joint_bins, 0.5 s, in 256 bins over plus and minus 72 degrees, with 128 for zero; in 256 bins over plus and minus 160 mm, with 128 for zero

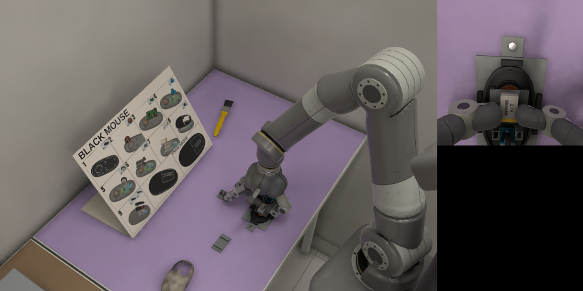R joints 11 14 10 136 -12 33 -17, 426 -5 28, 2 1 -100, 98 18 2, 11, tips 0 -19 158, 30 103 173, 0 15 160, -30 100 175. Torso joints 676. Base. Camera -78 694 1220, 47 -48 -74, -72 -70 0

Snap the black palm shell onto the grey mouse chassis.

129 120 129 126 128 140 122 32 128 127 128 128 140 119 128 130 128 128 144 117 128 128 128 128
